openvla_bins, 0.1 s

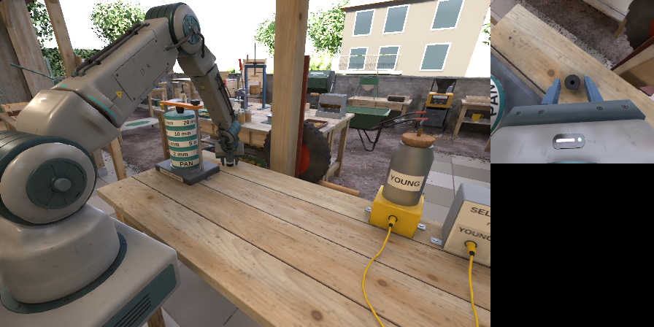R -67 -6 980, -5 49 87, 100 -4 8, 46. Base. Camera 408, -1 -92 -40

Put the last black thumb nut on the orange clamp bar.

128 128 128 128 128 128 106 128 128 128
